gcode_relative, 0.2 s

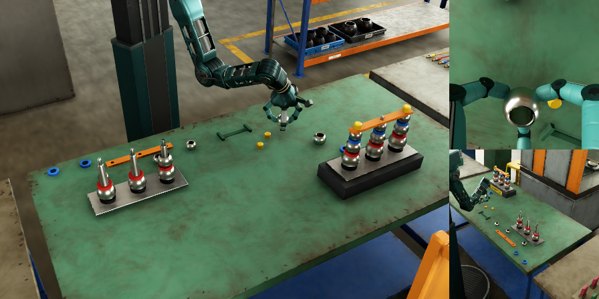R 497 40 856, 0 0 -100, -45 -89 0, 38, tips 0 -30 138, 22 13 135, -23 13 136. Base. Camera 1148 -1167 1806, -47 63 -62, 80 60 0

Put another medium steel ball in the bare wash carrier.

G91 G1 X6.5 Y-28.6 Z29.7 A-0.5 B-0.2 C-4.3 S23.2
